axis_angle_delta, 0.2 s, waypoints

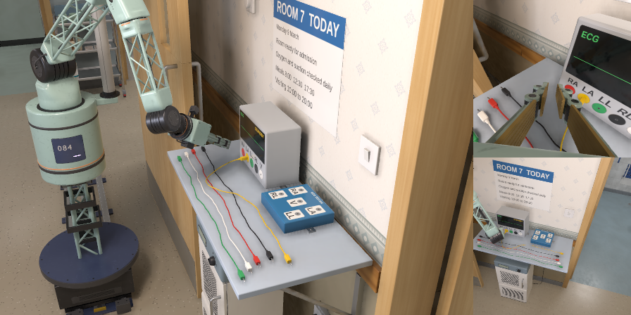R 533 563 87, -43 71 -56, 84 54 3, 21. Camera 2124 82 883, -84 28 -46, 33 94 -2

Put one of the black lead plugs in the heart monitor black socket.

position: -2.9 -0.6 -0.7; rotation: -0.06 0.02 1.00 15.5
